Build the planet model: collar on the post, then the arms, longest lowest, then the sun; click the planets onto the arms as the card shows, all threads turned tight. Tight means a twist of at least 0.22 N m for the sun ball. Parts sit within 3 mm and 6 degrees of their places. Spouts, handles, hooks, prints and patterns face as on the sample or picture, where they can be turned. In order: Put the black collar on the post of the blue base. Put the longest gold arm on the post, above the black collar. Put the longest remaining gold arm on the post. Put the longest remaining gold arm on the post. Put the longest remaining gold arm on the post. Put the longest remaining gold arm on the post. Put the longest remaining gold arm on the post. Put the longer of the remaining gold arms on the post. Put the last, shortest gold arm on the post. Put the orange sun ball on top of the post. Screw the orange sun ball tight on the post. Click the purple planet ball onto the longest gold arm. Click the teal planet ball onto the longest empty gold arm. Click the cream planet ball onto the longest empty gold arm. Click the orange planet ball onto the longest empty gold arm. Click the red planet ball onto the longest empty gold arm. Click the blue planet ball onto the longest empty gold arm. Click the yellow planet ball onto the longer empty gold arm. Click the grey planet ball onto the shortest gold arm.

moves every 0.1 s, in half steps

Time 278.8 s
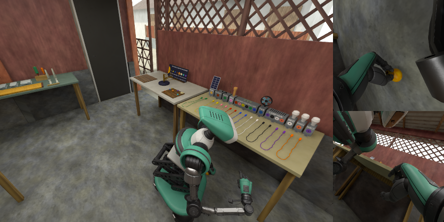C532 R630746414520541589508409540036t515511624i515582625m506543575r490540566l479539559e540761371 L624899529486587548430457557005t514467625i523448626m505445625r490457556l478458550e585768517

Lt503482494i498509496m500506497 B477451500
Lt504484495i499508497m501505498 B476447500
B475444500
B475443500
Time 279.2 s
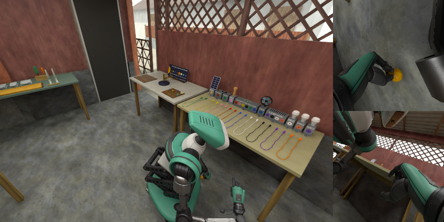C532 R611746400520540589508409540036t515511624i515582625m506543575r490540566l479539559e522761356 L605899514486587548430458557005t514467625i525449626m506445625r490457556l478458550e566768502

B475445500
Li498506498m499506497 B476449500
B479455500
B482461500
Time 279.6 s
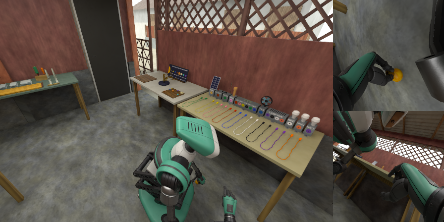C532 R592746385520540589508409540036t515511624i515582625m506543575r490540566l479539559e503761342 L587899500487587548430458557005t514467625i525449626m506445625r490457556l478458550e548768488

B486469500
B490479500
B495489500
hold
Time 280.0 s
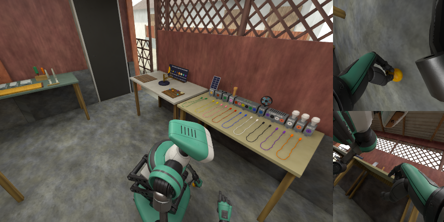C532 R584746378520540589508408540036t515511624i515582625m506543575r490540566l479539559e495761335 L578899493487587548430458557005t514467625i525449626m506445625r490457556l478458550e539768481

hold
hold
hold
L500498500
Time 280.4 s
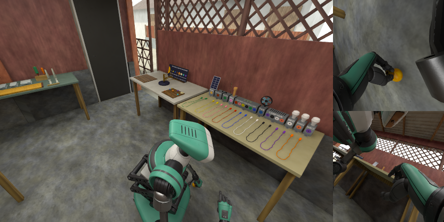C532 R584746379520540589508409540036t515511624i515582625m506543575r490540566l479539559e495761335 L578899493487587548430457557005t514467625i525449626m506445625r490457556l478458550e539768481

R498500493496506505500t500497500i500504500 L506490502
R497502485492514509500 L511480506
R496502476490522512500i500503500 L516466513
R494504472487526516500 L518458512
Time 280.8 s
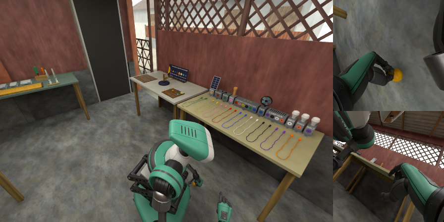C532 R584746376525546585516411543040t515509624i515585625m506543575r490540566l479539559e490760333 L580895494486587548430457557005t514467625i525449626m506445625r490457556l478458550e535767481

R494504469486528517500 L525446507497498497500
R494504469485528519500 L531438500493498497500t504482494i497507497
R494504469485528519500 L533432485488496496500t504480493i497508497m500507496e456480532
R495504468485530519500 L534428474487494494500t505478492i496509496m500508496e463478542
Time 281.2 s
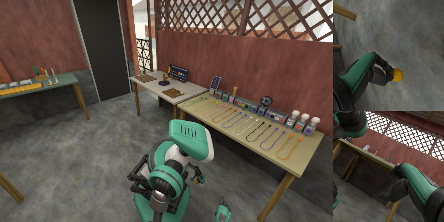C532 R583748369534558574536419546041t515509624i515585625m506543575r490540566l479539559e479755329 L586883495488589544428462558005t514467625i525450626m506445625r490457556l478458550e525764485

R497506469485530519500 L534428468485494493500t505477491m500509495e471476548
R497506469485528519500 L535428469484494495500e480476550
R497504469485528519500e457458470 L534430468484494495500t505477492e487474554
R497504469485530519500e458452469 L534430468484494495500e494474555
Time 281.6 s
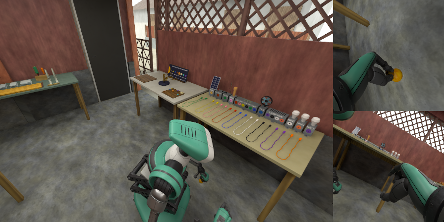C532 R583750361540570559556431544041t515509624i515585625m506543575r490540566l479539559e470748324 L593868488490594534424471558005t514467625i524449626m507445625r490457556l478458550e520759495

R496504471486530517500e463450470 L534428468484494495500e501472555
R497504469486528517500 L535428469484494495500e500476544
R497504469485528519500 L534430468485494493500e494482526
R497504469485528519500 L532430467485494493500
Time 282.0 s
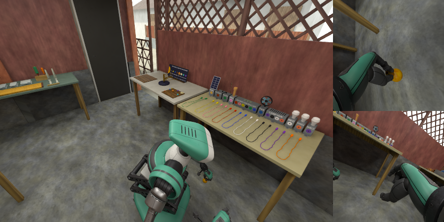C532 R583751354540581543573443537041t515509624i515585625m506543575r490540566l479539559e464737317 L601854482493597523420481557005t513467625i524450626m507445625r490457556l478458550e519755503

R497504469483530517500 L531430466487494494500
R498506470485530519500 L529428464488494496500
R500504472485528519500 L526430462491496495500
R498504470485528519500 L523430459491496495500
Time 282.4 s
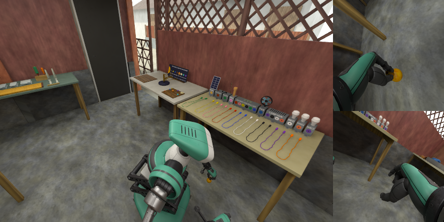C532 R582753348536590526587458526041t515509624i515585625m506543575r490540566l479539559e462726311 L607839474496599515417489555005t513467625i524450626m507445625r490457556l478458550e517753504

R500504469485530519500 L521430458491496495500
R500504469485530519500 L518430455493498497500e504498508
R500506469486528517500 L517432454494498498500e508498509
R500506472487526516500 L516434451494498498500t507477492i498508497
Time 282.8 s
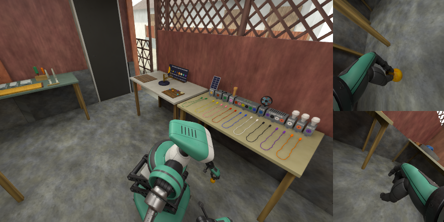C532 R581754341527596510595472512041t515509624i515585625m506543575r490540566l479539559e464726310 L611825465499600510416494554005t513467625i524450626m507445625r490457556l478458550e517753504

R499502476487522513500 L518432453494496498500
R500502482490518510500 L515432453494498498500
R500500490495510506500 L516430451495498496500e519508502
L516432451495498496500e526508509
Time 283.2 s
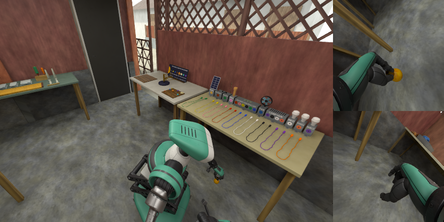C532 R581755336521598501598479501041t515509624i515585625m506543575r490540566l479539559e468728309 L615811455501600506415498552005t514467625i524450626m507445625r490457556l478458550e519755502

L516432451494498498500
L515432453494498498500
L515432453495498496500
L517432454495498496500
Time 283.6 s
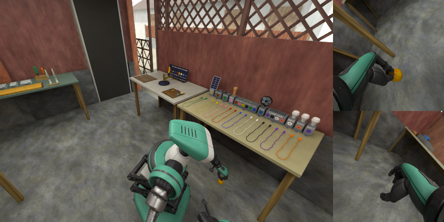C532 R581755336521598501598479501041t515509624i515585625m506543575r490540566l479539559e468728309 L618799446503600503414501551005t514467625i524450626m507445625r490457556l478458550e524759500

L518432453494498498500
L516432451494498498500
L515432453495496496500
L515434456495496496500
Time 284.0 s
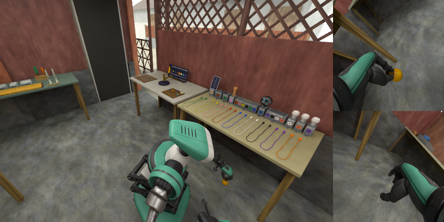C532 R581755336521598501598479501041t515509624i515585625m506543575r490540566l479539559e468728309 L622783435505600499413505549005t514467625i524450626m507445625r490457556l478458550e533764494

L516438459494498498500
L513444462494500498500
L511454468497498497500
L507462475497498497500e538506485
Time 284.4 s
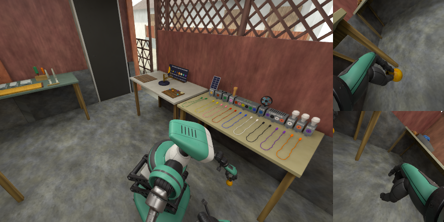C532 R581755336521598501598479501041t515509624i515585625m506543575r490540566l479539559e468727309 L625772427507600496412508547005t514467625i524450626m507445625r490457556l478458550e543767487

Re500494497 L504478485e527502499
Lt506476491
hold
hold
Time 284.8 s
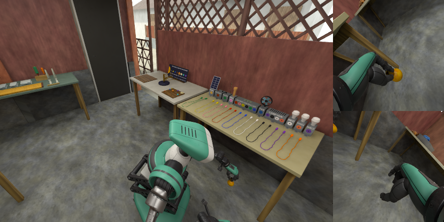C532 R581755336521598501598479501041t515509624i515585625m506543575r490540566l479539559e468727308 L626769425508600495412509547005t514467625i525450626m507445625r490457556l478458550e546767487

hold
hold
R500494500 L500494500
R500486500e499490502 L500486500e502486501
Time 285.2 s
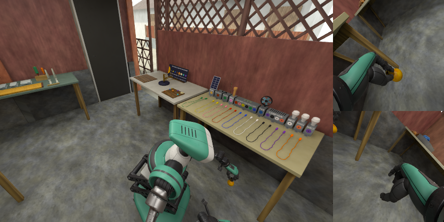C532 R581754336521598501598479501041t515509624i515585625m506543575r490540566l479539559e468727308 L626768425508600495412509547005t514467625i525449626m507445625r490457556l478458550e546767487

R500478500498500499500e496480505 L500478500e499474504
R499472502e495472509 L500470500498500499500e495464506
R497468500e495470509 L499468502e493460505
R500460500e495462509 L500460500e493452505
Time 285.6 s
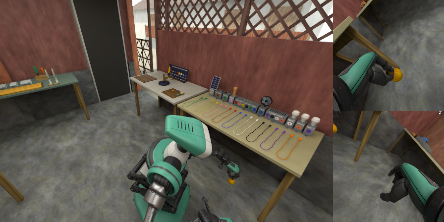C532 R581749336521598500598479501041t515509624i515585625m506543575r490540566l479539559e467722310 L626763425508599494412510547005t514467625i525449626m507445625r490457556l478458550e546761487

R500454500e496456512 L500454500501500498500t506482494i498505498m499506497e493444505
R500448500498500499500e496452512 L500448500e495440503
R497446500e496452512 L499444502e497440503
R499446502e497452510 L500444500e497442503
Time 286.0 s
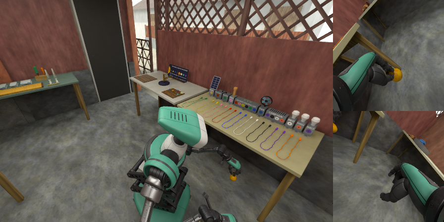C532 R581737336522598499598478501041t515509624i515585625m506543575r490540566l479539559e467712312 L626751425509599495412510547005t515467625i525449626m506445625r490457556l478458550e545749488

R499450502e497454510 L500450500e495442503
R500452500e497454510 L500454500e492444504
R500456500e496456512 L499454502498500499500e492444504
R500456500e496456512 L500454500e492446504
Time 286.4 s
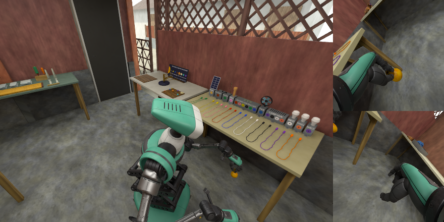C532 R581727337522598500598478501041t515509624i515585625m506543575r490540566l479539559e466702314 L626741425509599494412511547005t515467625i525449626m506445625r490457556l478458550e544737489

R500458500e496456512 L500458500e492446504
R500456500e496456512 L500458500e495446503
R500456500e497456510 L499456502t504481494i498506498e496446502
R500458500e497456510 L499456502e496448502
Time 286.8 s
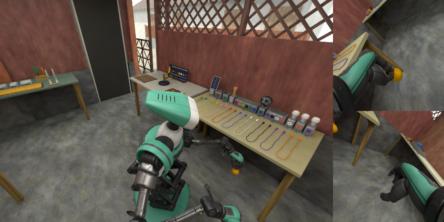C532 R581718336522598500598478501041t515509624i515585625m506543575r490540566l479539559e466693316 L626732425509599494412511547005t515467625i525449626m506445625r490457556l478458550e543726489

R500460500e497456510 L500458500t504481493e494448501
R500456500e497456510 L500456500e497448500
R500456500e497456510 L500456500i497507497e497448500
R499458502e497456510 L499458502e496448502
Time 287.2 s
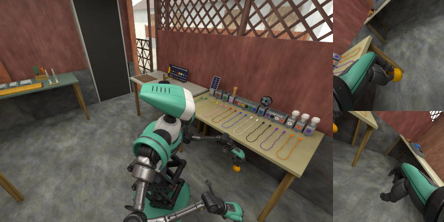C532 R581709336522598500598478501041t515509624i515585625m506543575r490540566l479539559e465684318 L626723425509599494412511547005t516466624i525448626m506444625r490457556l478458550e542715490

R500460500e497456510 L499460502e496448502
R499456502e498456509 L500456500e497450500
R500456500e498456509 L500456500e500450500
R498458499e498456509 L500458500e498450499
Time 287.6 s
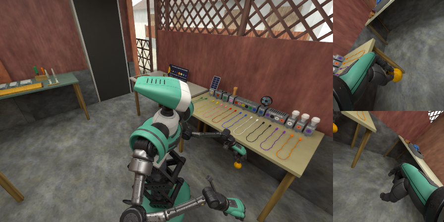C532 R581701337522598500598478501041t515509624i515585625m506543575r490540566l479539559e465675320 L626715425509599494412511547005t515466624i524448626m506444625r490457556l478458550e541705490

R498460499e498456509 L499460502t503482493e497450500
R499460502e498458509 L499460502e497452500
R499460502e499458507 L500458500e500452500
R500458500e499458507 L500456500502500501500e501452498
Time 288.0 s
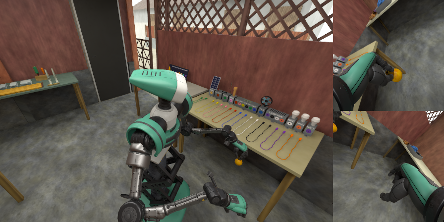C532 R581692336522598500598478501041t515509624i515585625m506543575r490540566l479539559e464666322 L626706425509599494412511547005t514467624i524449626m506444625r490457556l478458550e541695490

R500458500502500501500e499456507 L500456500e500452500
R500456500e499456507 L500456500t504483495i499506498m500506498e497452500
R500458500e499456507 L499460502e496452502
R499458502e499456507 L500458500e497452500
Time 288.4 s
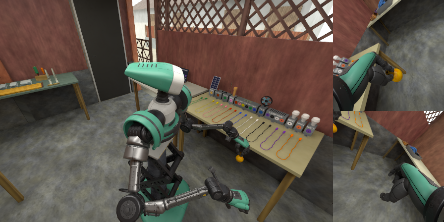C532 R581683337521598500598479501041t515509624i515585625m506543575r490540566l479539559e465657323 L626697425509599495412510547005t514467624i525449626m506444625r490457556l478458550e540685490

R500458500e498456506 L500458500e499452502
R500458500e498456506 L500456500e499452502
R500456500e501456506 L499456502e499452502
R500458500e498458506 L499458502e497452500
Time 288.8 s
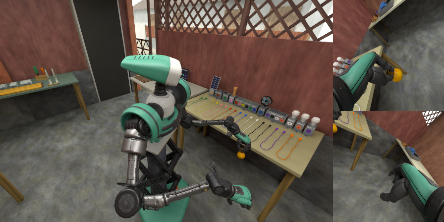C532 R581674336521598500598479501041t515509624i515585625m506543575r490540566l479539559e464648324 L626688425509599495412510547005t514467624i525449626m506444626r490457556l478458550e540675490

R500456500e501456506 L500456500e500452500
R499458502e499456504 L498456499499500502500e500452500
R500456500e499456504 L500456500e500452500
R500458500e501456506 L499458502e500452500
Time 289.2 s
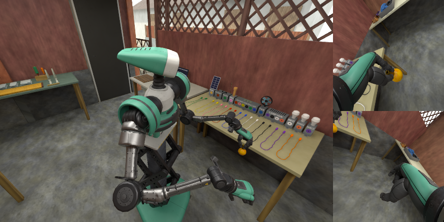C532 R581665336521598500598479501041t515509624i515585625m506543575r490540566l479539559e464639325 L626679425508600494412510547005t514467624i525449626m506444626r490457556l478458550e540665490

R500458500e501456506 L500458500e499452502
R500460500e499456504 L500460500e499452502
R500464500e499458504 L500464500e497454500
R500470500e499462504 L499470502e496458502
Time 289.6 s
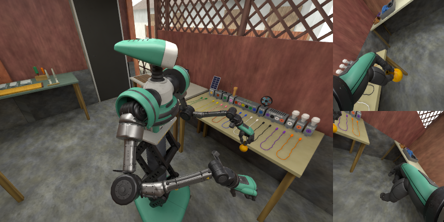C532 R581658337521598500598479501041t515509624i515585625m506543575r490540566l479539559e464630326 L626672425508600494412510547005t515466624i525449626m506444626r490457556l478458550e539655491

R500478500e499472504 L499478502e497468500
R500484500502500501500e500484503 L500484500e500480500
Re502494501 L500490500e503490500
hold
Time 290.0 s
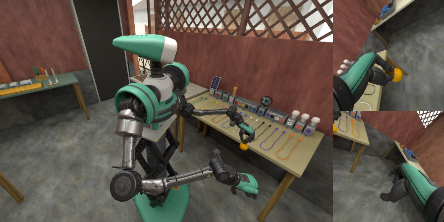C532 R581655337521598501598479501041t515509624i515585625m506543575r490540566l479539559e464626327 L626669425508600494412510547005t515466624i525449626m506444626r490457556l478458550e539651491

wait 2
L500496500
hold
Lm499507497 B500501501
L500498500502500501500 B499503506
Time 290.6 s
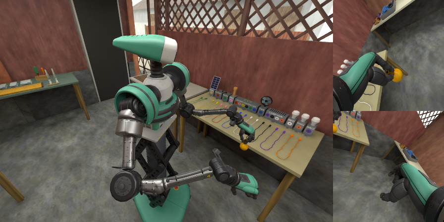C532 R581655337521598501598479501041t515509624i515585625m506543575r490540566l479539559e464626327 L626669425508600494412510547005t515466624i525449626m506444626r490457556l478458550e539651491

B498507513
B496510522
B495514529
B494518537
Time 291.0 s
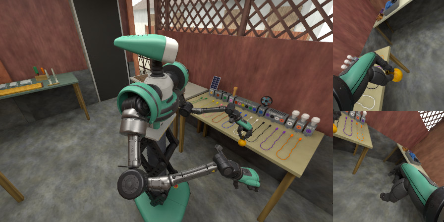C532 R586655344521598502598479505041t515509624i515585625m506543575r490540566l479539559e471626330 L626669434508600496410509543005t515466624i525449626m505444625r490457556l478458550e537650498

B493521544
B491524551
B490527556
B489530562
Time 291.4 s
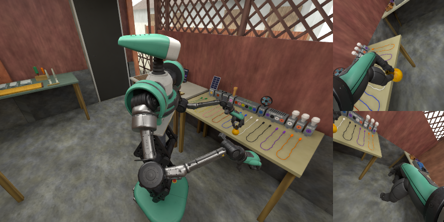C532 R600655371520598505596479520041t515509624i515585625m506543575r490540566l479539559e487626339 L626669466508600497405509529005t515466624i525449626m505444625r490457556l478458550e528650515

R497496503 B487532568
B486534573
B485536577
B485538581
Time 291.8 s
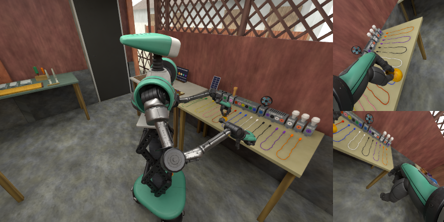C532 R612655411519598509590479539041t515509624i515585625m506543575r490540566l479539559e508626356 L618669509509600498401509509005t515466624i525449626m505444625r490457556l478458550e512650536

B484539584
B484540586
B483541587
B483541588
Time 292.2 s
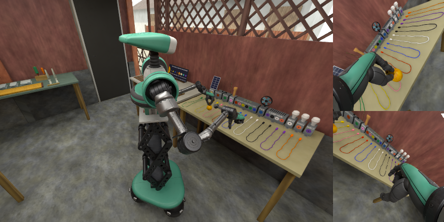C532 R615655453516598513579479557041t515509624i515585625m506543575r490540566l479539559e527626381 L600669551509600500401509488005t515466624i525449626m505444625r490457556l478458550e488650557

B483541588
B483541587
B483541586
B484540584
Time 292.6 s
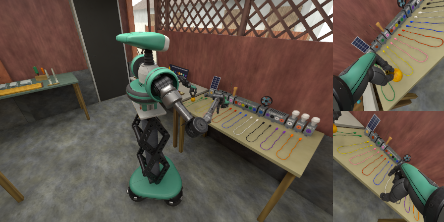C532 R606655509512598517560479577041t515509624i515585625m506543575r490540566l479539559e540626411 L564669599509600503409509461005t515466624i525449626m505444625r490457556l478458550e458650572

B485538582
Lt502484495i497506498 B485537579
B486535575
B487533569
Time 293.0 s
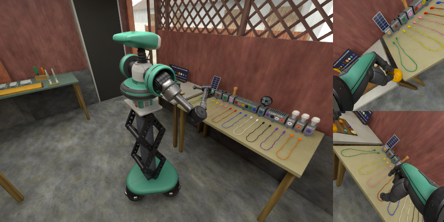C532 R589655546508598519543479588041t515509624i515585625m506543575r490540566l479539559e546626440 L530669626508600504418509443005t515466624i525449626m505444625r490457556l478458550e429650578

B488530564
B489528559
B491525553
B492522546
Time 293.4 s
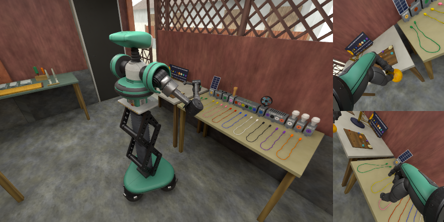C532 R566655579505598520525479595041t515509624i515585625m506543575r490540566l479539559e545626463 L492669645507600506431509428005t514466624i524448626m505444626r490457556l478458550e406650579

B493518539
B495515532
B496511524
R503500497500500500500 B497508516
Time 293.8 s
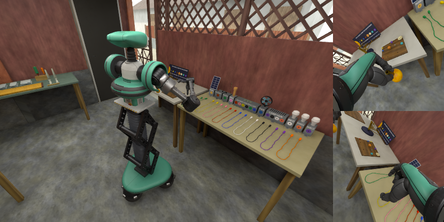C532 R553655593503598521516479597041t515509624i515585625m506543575r490540566l479539559e543626475 L473669651507600506439509422005t514466624i524448626m505444626r490457556l478458550e394650577

B499504508
R501500498 B501503503
B502505500
B504509500
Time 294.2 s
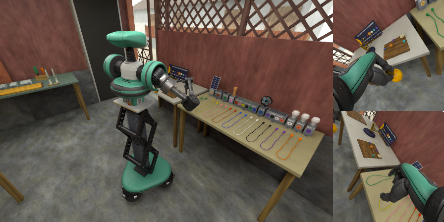C532 R551655595502598521514479597041t515509624i515585625m506543575r490540566l479539559e542626478 L470669652506600507440509421005t514466624i524448626m505444626r490457556l478458550e391650577

B507515500
B509520500
B511525500
B513530501
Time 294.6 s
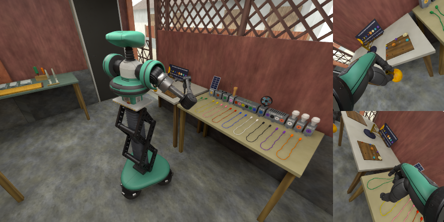C532 R547655601502598521514479597041t515509624i515585625m506543575r490540566l479539559e538626485 L467669658506600507440509421005t514466624i524448626m505444626r490457556l478458550e387650585

B515534501
B517538501
Lt502485495m500507496 B519542501
B521547501
